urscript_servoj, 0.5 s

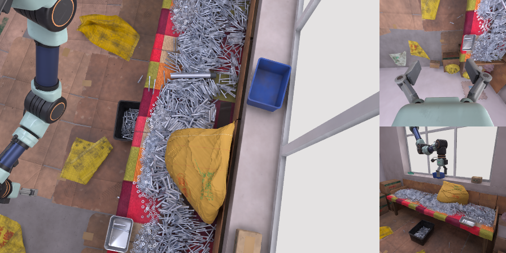R joints 20 29 70 0 -99 -20, 478 -178 619, 0 0 -100, 0 100 0, 96. Torso joints 588. Base. Camera 407 434 1835, -22 -4 -97, -18 98 0
servoj([0.3571, 0.5086, 1.2264, -0.0001, -1.7351, -0.3572])
rq_move(0)
set_torso([0.588])
set_base([0.000, 0.000, 0.0000])

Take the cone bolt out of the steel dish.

servoj([0.3569, 0.5107, 1.2241, 0.0000, -1.7341, -0.3569])
set_base([0.028, -0.003, 0.0000])
